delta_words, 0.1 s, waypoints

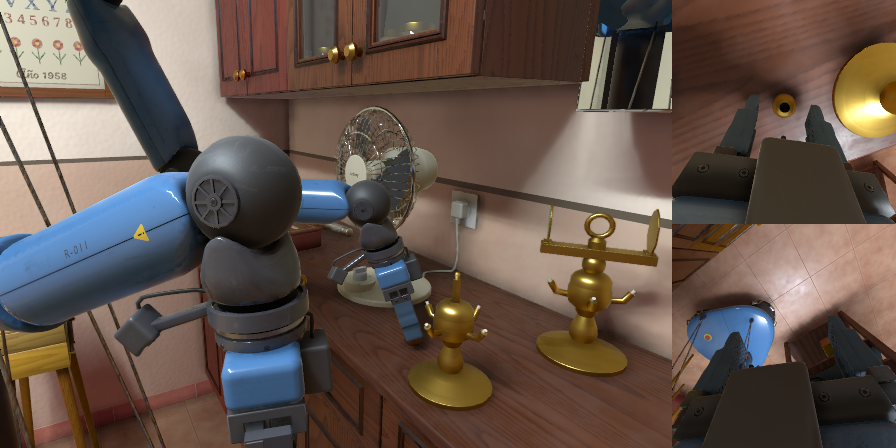R -41 275 275, 8 99 -6, 15 -7 -99, 94. L 128 351 685, 34 94 0, 0 0 -100, 54. Base. Camera 389, 0 25 97, 100 0 0

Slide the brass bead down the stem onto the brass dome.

R right 0 cw 1 L right 4 down 16 tipaway 0 B500499500
